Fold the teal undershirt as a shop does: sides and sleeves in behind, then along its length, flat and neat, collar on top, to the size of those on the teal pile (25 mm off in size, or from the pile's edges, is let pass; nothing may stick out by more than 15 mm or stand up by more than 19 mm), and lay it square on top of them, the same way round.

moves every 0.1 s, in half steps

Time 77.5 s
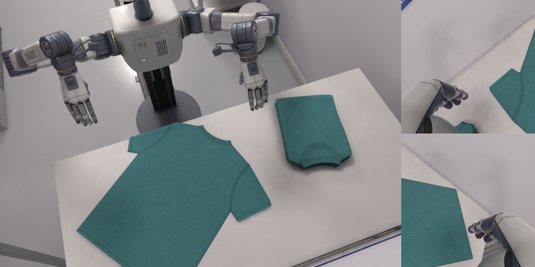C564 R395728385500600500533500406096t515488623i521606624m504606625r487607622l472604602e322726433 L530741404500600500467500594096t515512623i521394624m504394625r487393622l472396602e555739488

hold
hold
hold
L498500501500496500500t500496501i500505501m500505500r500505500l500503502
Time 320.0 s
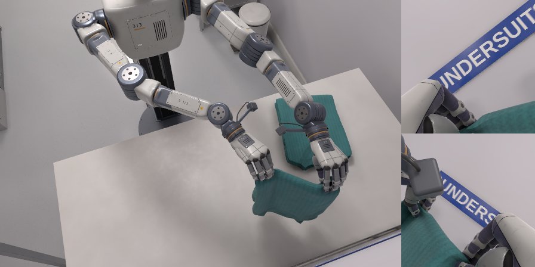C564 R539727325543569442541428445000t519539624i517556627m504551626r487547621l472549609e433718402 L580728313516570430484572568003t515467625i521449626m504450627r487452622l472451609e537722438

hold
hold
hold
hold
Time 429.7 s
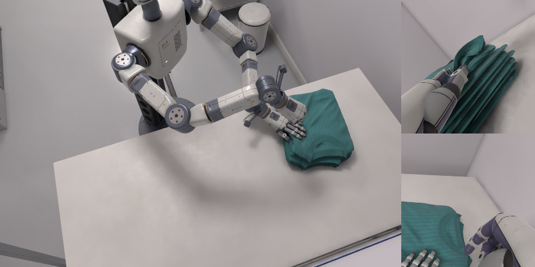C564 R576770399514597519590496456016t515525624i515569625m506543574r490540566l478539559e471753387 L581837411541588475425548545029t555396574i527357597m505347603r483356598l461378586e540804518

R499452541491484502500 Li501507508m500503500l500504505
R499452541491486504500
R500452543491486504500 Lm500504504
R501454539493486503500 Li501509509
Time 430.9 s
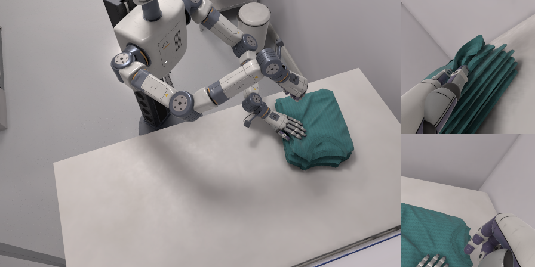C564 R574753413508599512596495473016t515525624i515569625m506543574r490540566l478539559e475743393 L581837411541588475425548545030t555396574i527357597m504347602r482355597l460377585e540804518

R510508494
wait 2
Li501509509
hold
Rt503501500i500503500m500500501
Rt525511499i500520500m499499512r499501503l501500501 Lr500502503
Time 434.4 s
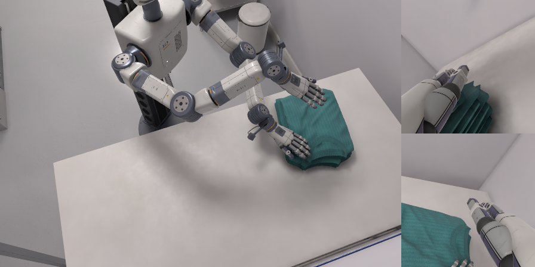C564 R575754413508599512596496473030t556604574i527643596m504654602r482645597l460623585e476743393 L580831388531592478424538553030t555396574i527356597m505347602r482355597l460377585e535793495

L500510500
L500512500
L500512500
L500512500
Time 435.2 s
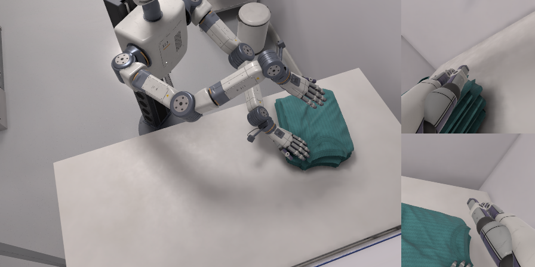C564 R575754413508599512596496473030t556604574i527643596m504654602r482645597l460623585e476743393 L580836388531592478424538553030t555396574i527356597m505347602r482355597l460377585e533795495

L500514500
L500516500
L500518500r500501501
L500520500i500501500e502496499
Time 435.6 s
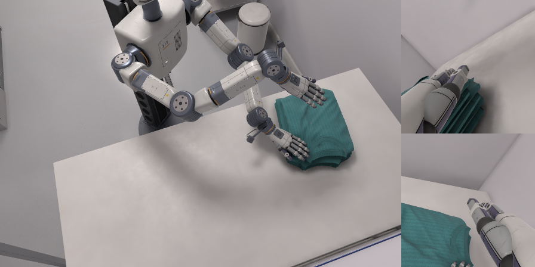C564 R575754413508599512596495473030t556604574i527643596m504654602r482645597l460623585e476743393 L580837388532592477425540552031t555396574i527356596m504345600r482353595l460375583e533795494

L502522500r501502503l500502502e504492499
L502524500r501503504l500503503e502494499
L501526502m500503503r501504505l500504504e500498500
L502530500i500501501m501504504r501505506l500504505e499498496
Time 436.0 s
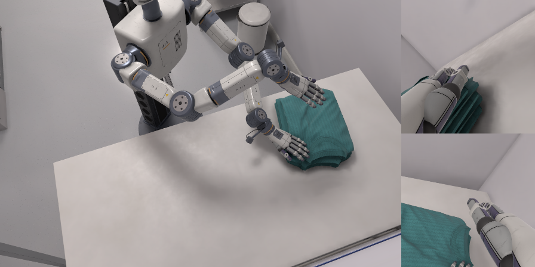C564 R575754413508599512596495473030t556604574i527643596m504654602r482645597l460623585e476744393 L580838388534591477425541552031t555396574i527356596m504344599r482352594l460375582e534794494

L502532500i500501502m501505505r501506507l500505506e497498495
L500536502m501505506l501506507e497498495
L500540502m501506507r502507508l501506508e497498495
L503504497500500500500i500502503m501506508r502508509l501507509e500502500
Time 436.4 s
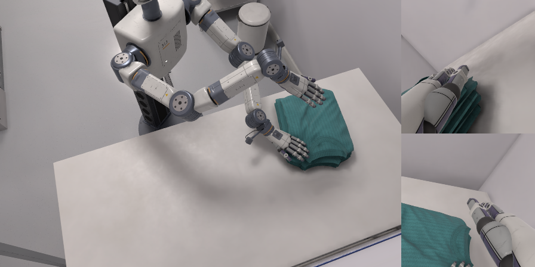C564 R575754413508599512596495473030t556604574i527643596m504654602r482645597l460623585e476743393 L580839388536590476426543552032t555396574i527355595m504344598r482352593l459374581e534793494

L503502497501500502500m501507509r502509510l501508510
Lm501505507r501507507l501507508
hold
Li500500499m501503503
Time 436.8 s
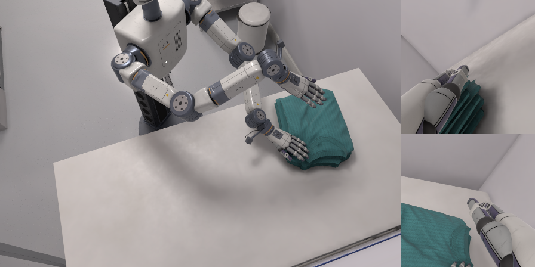C564 R575754413508599512596495473030t556604574i527643596m504654602r482645597l460623585e476744393 L581837388538589476427545552029t555396574i527357598m504348605r482357599l460379587e534793494

L500516500i500499499m501501501r501503504l502504504
Lm501501500l502504503
Lm501502501r501503503l502503503
Lr501503503l501503503
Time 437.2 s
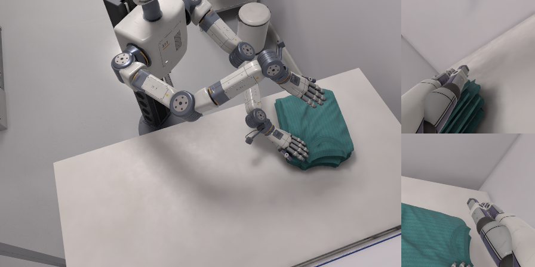C564 R575754413508599512596495473030t556604574i527643596m504654602r482645597l460623585e476744393 L581837388537590476427544552029t555396574i527356597m505348603r483356599l460378586e534793494

Li500500499m500502501l501503503
Lm500501501r501503503l501503503
L498506500i500500499r501503503
L498494500r501502503
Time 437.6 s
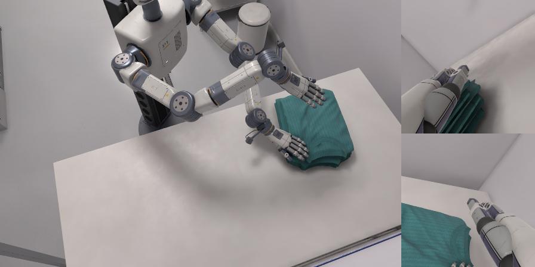C564 R575754413508599512596496473030t556604574i527643596m504654602r482645597l460623585e476744393 L581837388537590476427544552029t555396574i527356596m505348603r483357599l460378586e534793494

L498478500500500508500i500500501m500501501
L498462501m500499500r500501501l501501502
L499456506501500506500m500498499r500500499
L499460512m500499499r499498497l499498498
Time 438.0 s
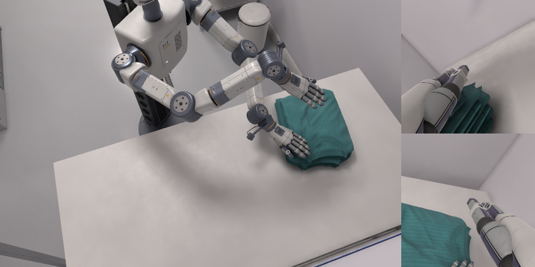C564 R575754413508599512596496473030t556604574i527643596m504654602r482645597l460623585e476744393 L580830388533591476425541552030t555396574i527356597m505347603r483358601l461380588e537791496

L499468529i500500499m500500499r499497497l499498497
L499474547500498502500l499498497
L500478562i500500499e535502560
L499480572501498502500e535500568
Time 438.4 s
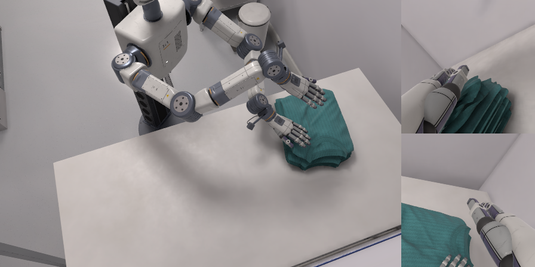C564 R575754413508599512596496473030t556604574i527643596m504654602r482645597l460623585e476743393 L580824397532592476424540551030t555396574i527356596m505347602r482355598l460378585e543791505

L498484578i500500501r500500499e532502571
L498490578502496500500e527504570
L501496572r500500499
L501502566
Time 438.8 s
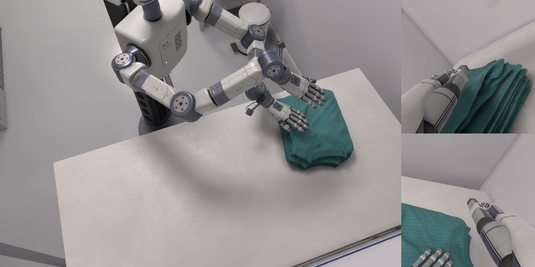C564 R575754413508599512596496473030t556604574i527643596m504654602r482645597l460623585e476744393 L579822415533592478423540550030t555396574i527356597m505347602r482355597l460377585e549791521

L499506564500498500500i500499499
L500508562500496500500
L500514562
L500518562500498500500i500499499
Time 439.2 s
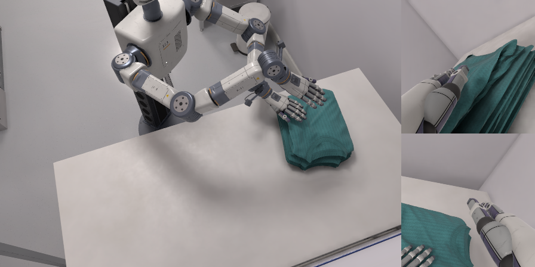C564 R575754413508599512596496473030t556604574i527643596m504654602r482645597l460623585e476743393 L579824429533592478422540548030t555396574i527355596m505347602r482355597l460377585e550794534

L499522557500498500500e501504556
L501522549500498500500e501502548
L501520539500498500500
L499516529
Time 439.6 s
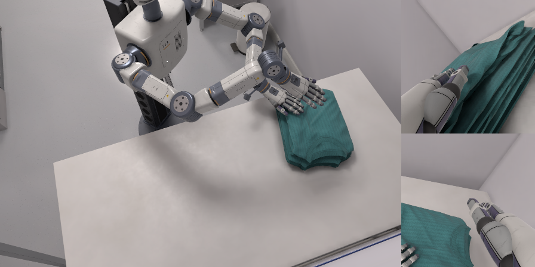C564 R575754413508599512596496473030t556604574i527643596m504654602r482645597l460623585e476744393 L579828439534591478421541547031t555396574i527355595m505347602r482355597l460377585e550795544

L500508516
hold
hold
R500500500
L500504500
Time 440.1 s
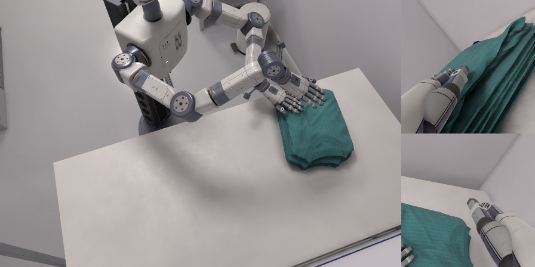C564 R575754413508599512596496473030t556604574i527643596m504654602r482645597l460623585e476744393 L579829440534591478421540547031t555396574i527355595m505347602r482355597l460377585e549795546

L500508500
L500512500
L500512500
L500512500
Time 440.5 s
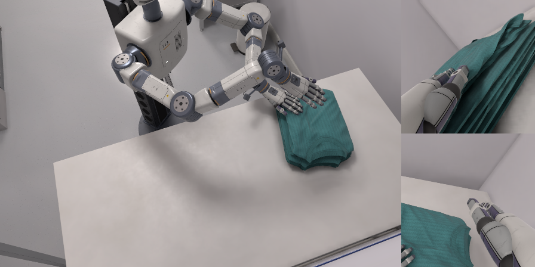C564 R575754413508599512596496473030t556604574i527643596m504654602r482645597l460623585e476743393 L579831440534591478421540547031t555396574i527355595m505347602r482355597l460377585e549796546

L500512500
L500512500
L500512500
L500514500
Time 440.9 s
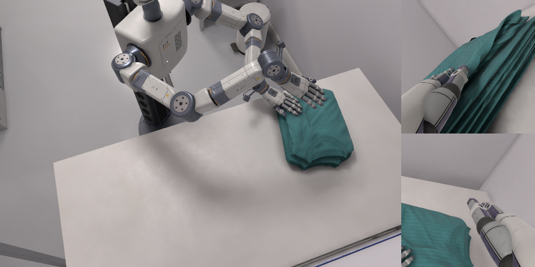C564 R575754413508599512596496473030t556604574i527643596m504654602r482645597l460623585e476743393 L579833440534591478421541547031t555396574i527354594m505347601r482355597l460377585e548797546

L500514500i500501501
L500514500r500500501
L500514500i499502502
L500514500i499504504m499500501
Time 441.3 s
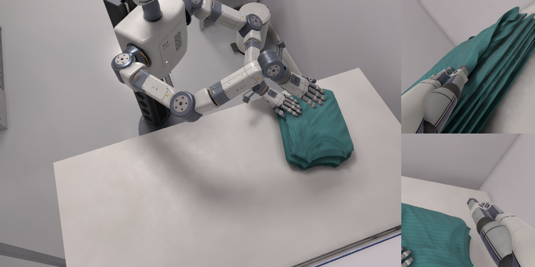C564 R575754413508599512596496473030t556604574i527643596m504654602r482645597l460623585e476743393 L579835440535591478422541547031t555396574i527354594m505346600r483354597l460377585e548799546

L500516502i499505504m499501502
L500518502i499505505r500502502
L500522502i499506506
L500524502m499503503
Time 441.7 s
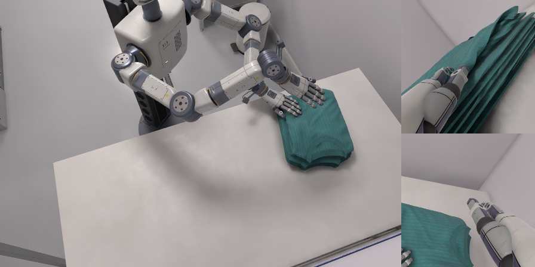C564 R575754413508599512596495473030t556604574i527643596m504654602r482645597l460623585e476743393 L579836440536590477422543546032t555396574i526354593m505345600r483354597l460377584e547800546

L500526502i500507508m499503504e500500498
L500530502m499504505
L500532502i500508510r500503503l500501502
L500534502i500509511m500505506r500504504
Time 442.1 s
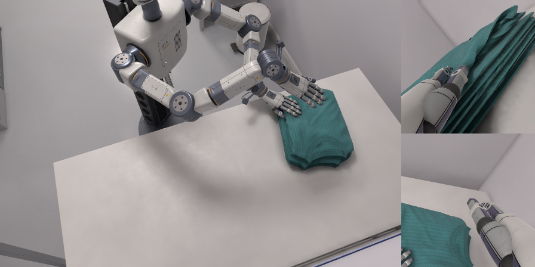C564 R575754413508599512596495473030t556604574i527643596m504654602r482645597l460623585e476744393 L579838440538589476423545546033t555396574i526353592m504343598r482353595l460375583e547800546

L500538502i500510512m500506507l500502503
L499540504i500512513m500507508r500505506l500502502
L504502499501500502500i500513514m500508509
Li500514515m500509509
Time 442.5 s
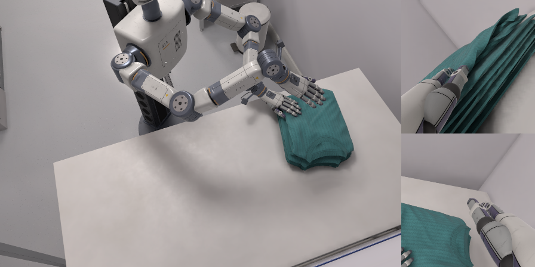C564 R575754413508599512596495473030t556604574i527643596m504654602r482645597l460623585e476744393 L579837440540588475425548545031t555396574i526355595m504346601r482355597l460377585e546801546

L502510499m500507507r500504504
Lm500504504r500502502l500500499
Li501509509r500501501l500499498
Lm500503503r499500500
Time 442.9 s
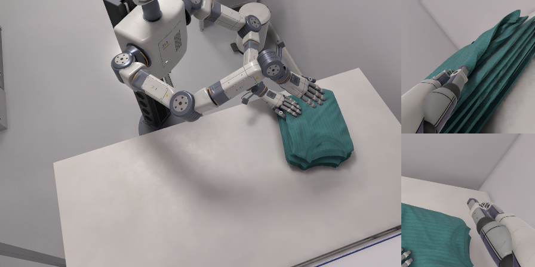C564 R575754413508599512596495473030t556604574i527643596m504654602r482645597l460623585e476743393 L580836439540588474424548545028t555396574i527358598m504349604r482358600l460379588e547801546

L500512502i501508508m500502502r500499500l499498496
L498500501r500499499l499498496
L497486503508500508500m500501501l499497494
L497470503508500510500i500506506l499496493
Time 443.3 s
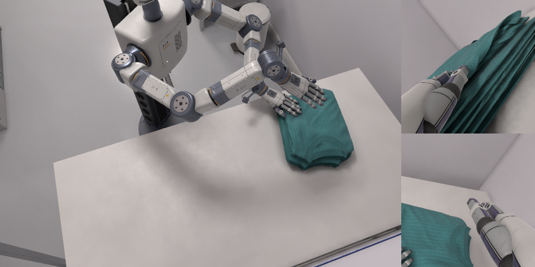C564 R575754413508599512596496473030t556604574i527643596m504654602r482645597l460623585e476744393 L579834440538590477423544546026t555396574i527361602m505350605r482359602l460378587e547799546

L498464508508504510500m499499499r500501501l500498496
L505466514505510505500i500501501m500497497r500496495e516466520
L517474523503516503500i500499499l500499499
L530482530501520502500i500495495
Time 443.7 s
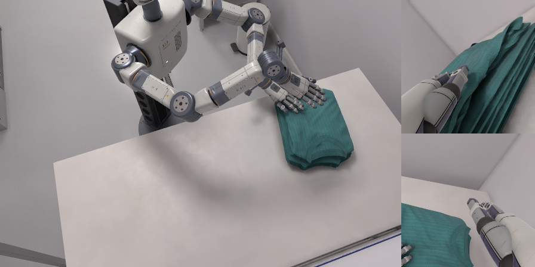C564 R575754413508599512596496473030t556604574i527643596m504654602r482645597l460623585e476743393 L581827443533592477426540554026t555396574i527363604m504347602r483358602l460377586e550793551

L539486534501522502500i500494494
L543490537501522502500i500495494l500499498
L543492537500522502500
L541498534498522500500
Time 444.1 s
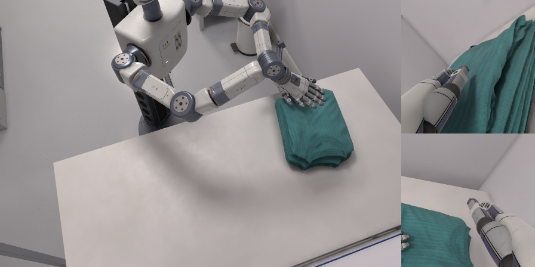C564 R575754413508599512596496473030t556604574i527643596m504654602r482645597l460623585e476743393 L590825451527592472435539566029t555396574i527357597m504347602r483358601l460378586e551786562

L538504530498522500500l500499499
L538508530500522500500
L537510527498520500500
L533510524498518500500l499499498
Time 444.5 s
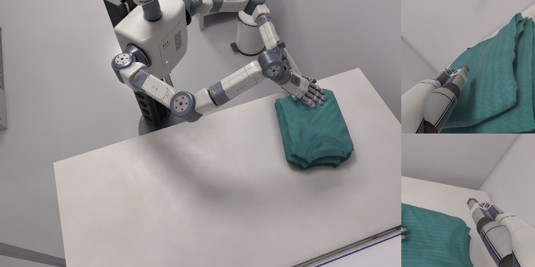C564 R575754413508599512596496473030t556604574i527643596m504654602r482645597l460623585e476743393 L598827457523592468447540575029t555396574i527357597m504347602r483358601l460377585e551780569

L528510521498516500500
L521508515498510500500
L514506510500506500500l500499499
hold
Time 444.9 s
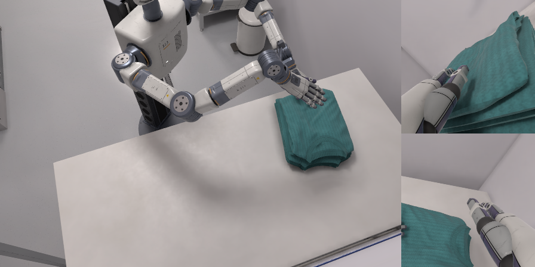C564 R575754413508599512596496473030t556604574i527643596m504654602r482645597l460623585e476743393 L602829460521592466453540578029t555396574i527357597m504347602r483358601l460378586e552776571

Ll500498498
Ll500498498
hold
L500504500
L500508500
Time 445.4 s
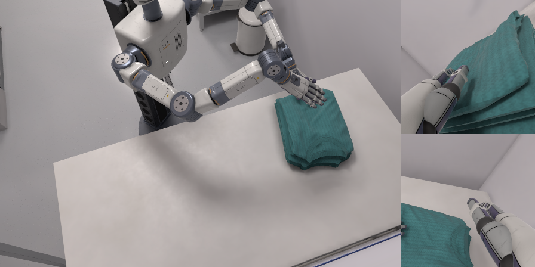C564 R575754413508599512596496473030t556604574i527643596m504654602r482645597l460623585e476743393 L602829460521592466453540578029t555396574i527357597m504347602r483358601l460376584e552776570

L500510500l500501501
L500512500
L500512500
L500512500
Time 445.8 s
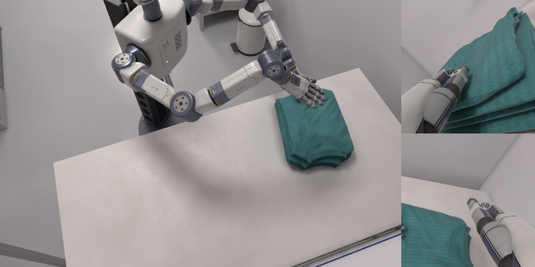C564 R575754413508599512596496473030t556604574i527643596m504654602r482645597l460623585e476743393 L602832460521592466453540578029t555396574i527357597m504347602r483358601l460377585e552777570

L500512498
L500512498
L500512500
L500510500
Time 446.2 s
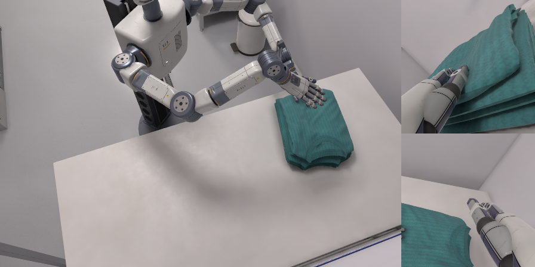C564 R575754413508599512596496473030t556604574i527643596m504654602r482645597l460623585e476743393 L602834460521592466453540578029t555396574i527357597m504347602r483358601l460377585e551779570

L500510500
L498512500r500501500
L498514500r499497495
L500516500r500497495
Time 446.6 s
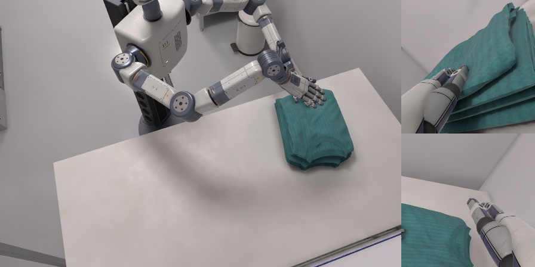C564 R575754413508599512596496473030t556604574i527643596m504654602r482645597l460623585e476743393 L602836460521591465453541578030t555396574i527357597m504347602r482357600l460377585e551780569

L500518502r500500498
L500518502r500499497l500501501
L500522502i499500501r500499497
L500526500r500500496
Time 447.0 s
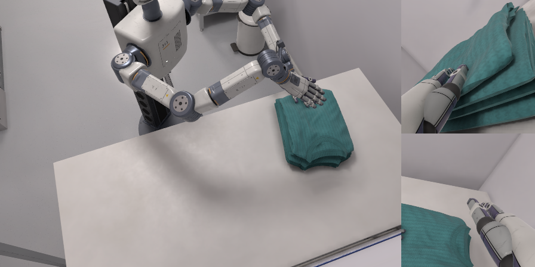C564 R575754413508599512596495473030t556604574i527643596m504654602r482645597l460623585e476743393 L602837460522591464453542578030t555396573i527355596m504346601r482354597l460376584e551782569

L500528502r500499495
L500530502r500498494l501502502
L500534502t501501503i500502502
L500536502m500502502r500499500l502503504
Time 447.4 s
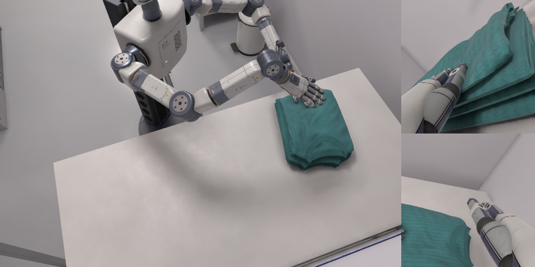C564 R575754413508599512596495473030t556604574i527643596m504654602r482645597l460623585e476743393 L602838459523590462453544577030t555395571i527355595m504345600r482352590l459375582e550783569

L500540502t500503505i500503503m500503503r500502505l502504505
L504504499500500500500t500503505i500504504r500503507
Lt500503506m500503504l502505506
Lt500503505i500503503r500503503
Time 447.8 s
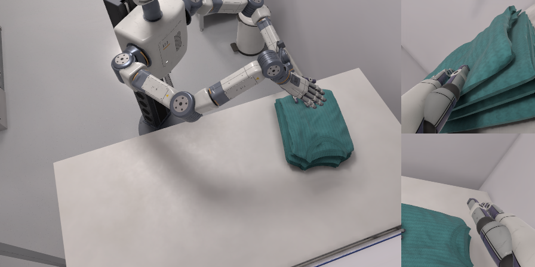C564 R575755413508599512596496473030t556604574i527643596m504654602r482645597l460623585e476744393 L602837459523589460454546576029t557397575i527358598m504347603r482354597l461378586e549784570

Lt499502503i500500501m500500501r500502501
Lm500499499
Lt499501502l500502502
Lt500501501
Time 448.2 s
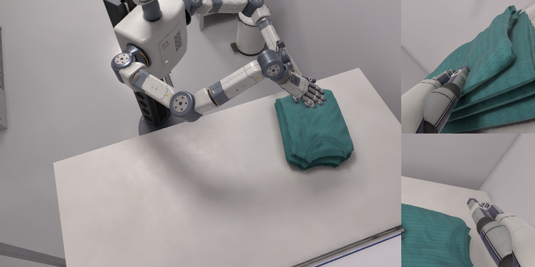C564 R575754413508599512596495473030t556604574i527643596m504654602r482645597l460623585e476743393 L602837459523589461454546576030t556397576i527357598m504347602r482355597l461378586e550784570

L500512502t499500501i499500500r500500501l500501502
L500502502505500503500t498500501i500500499l500501501
L498490501t497500501i500500499
L500474502506500501500t497499501
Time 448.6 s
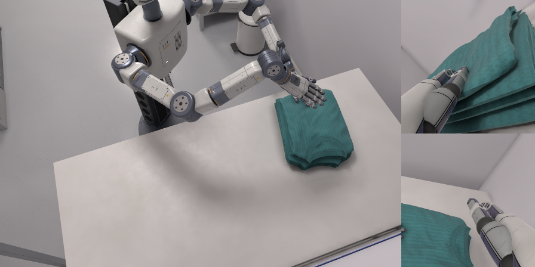C564 R575754413508599512596496473030t556604574i527643596m504654602r482645597l460623585e476743393 L602835459522590463453544577030t553397576i527357597m504347602r482355598l461380589e550782570

L499462504506500501500t497499500l500499498
L510458502505504503500t501499499l499497496
L520464503503508503500t503500498i500499500l499496495
L530476503502508500500
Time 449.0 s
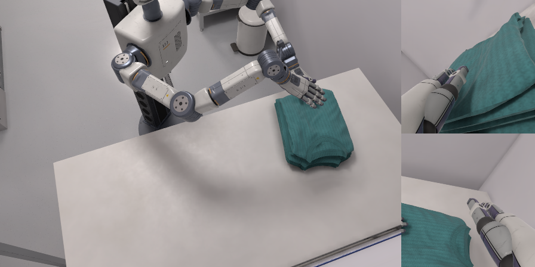C564 R575754413508599512596496473030t556604574i527643596m504654602r482645597l460623585e476743393 L605827460520591464456541580030t554396575i527356596m504347602r482355598l461380589e553772570

L534488504502506500500
L538492505502504500500e514454477
L538490505502504500500e509474480
L542494504500506500500e501518486
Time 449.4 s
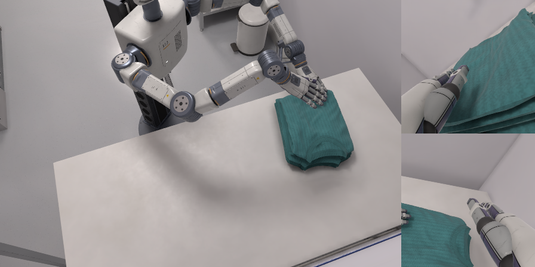C564 R575754413508599512596496473030t556604574i527643596m504654602r482645597l460623585e476743393 L613825461518592465459539582030t555396574i527356597m504347602r482355598l461380588e556764565

L549500503498510500500e498554483
L552510506498512500500
L552512506498510500500
L542514504498508500500
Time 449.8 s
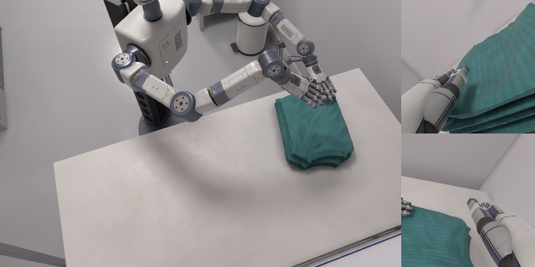C564 R575754413508599512596496473030t556604574i527643596m504654602r482645597l460623585e476743393 L624827462515591463465540584030t555396574i527356597m504347602r482355598l460379588e555775560

L531512501499506498500
L518510502500504498500
L508504502
L502502500500500500500
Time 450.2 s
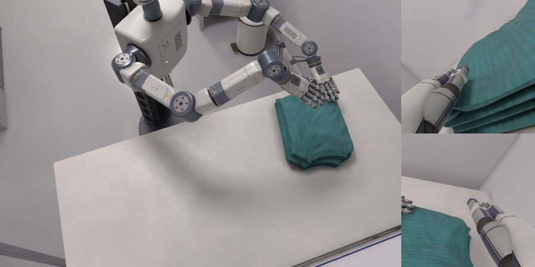C564 R575754413508599512596496473030t556604574i527643596m504654602r482645597l460623585e476743393 L627828462515591462467541585030t555396574i527356597m504347602r482355598l460379588e555779556

hold
hold
L500502500
L500506500
L500510500
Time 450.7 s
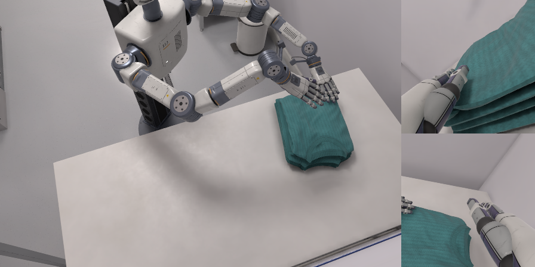C564 R575754413508599512596496473030t556604574i527643596m504654602r482645597l460623585e476743393 L627829462515591462467541585030t555396574i527356597m504347602r482355598l460379588e555780556

L500512500
L500512500
L500512500
L500512500l500501501
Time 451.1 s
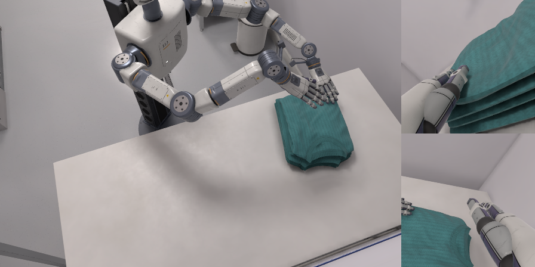C564 R575754413508599512596496473030t556604574i527643596m504654602r482645597l460623585e476743393 L627832463515591462467541585030t555396574i527356597m504347602r482355598l460379588e554781555

L500512500l500498497
L500512500
L500512500
L500512500
